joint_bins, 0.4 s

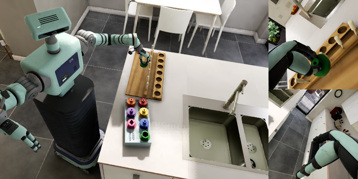R joints -18 106 70 92 148 -127 60, 313 -465 503, 0 0 -100, 100 0 0, 81, tips 13 -10 103, 18 89 104, 3 90 105. L joints -2 57 22 127 84 -112 69, 367 442 166, 0 1 -100, -96 -28 0, 14, tips 13 -27 104, 20 -53 105, 6 -54 105. Torso joints 356. Base. Camera 728 -578 1160, -24 59 -77, 89 46 8

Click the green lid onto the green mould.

128 128 128 128 128 128 128 255 128 128 128 128 128 128 128 128 128 186 127 58 129 122 110 171 0 128 128 128 128 128 128 128 128 128 127 128 128 128
